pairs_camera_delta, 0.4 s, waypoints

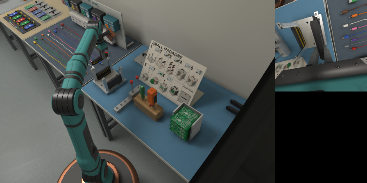R -236 -238 1477, 8 65 76, -66 -53 53, 17. Base. Camera 1142, -8 -65 -76

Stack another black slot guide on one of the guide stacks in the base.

position x=-2 y=+9 z=+13 rotation rx=-0.1 ry=+0.0 rz=+0.0 grip=-17 | base forward=+0 left=+0 turn_left=+0.0
